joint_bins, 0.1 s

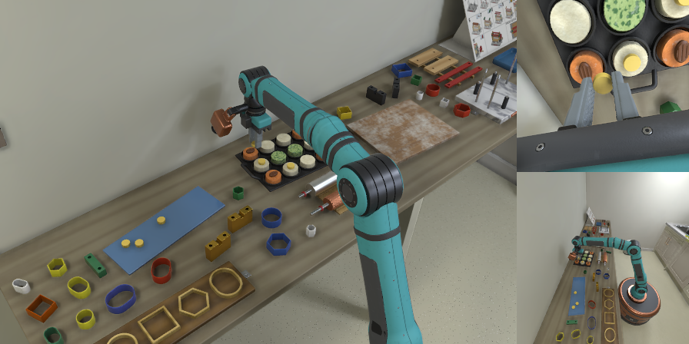R joints 34 21 78 0 81 -95, 733 -445 88, 0 1 -100, -88 47 0, 22. Camera 79 742 1181, 35 -65 -67, -88 -48 0

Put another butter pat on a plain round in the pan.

131 131 127 128 127 125 49
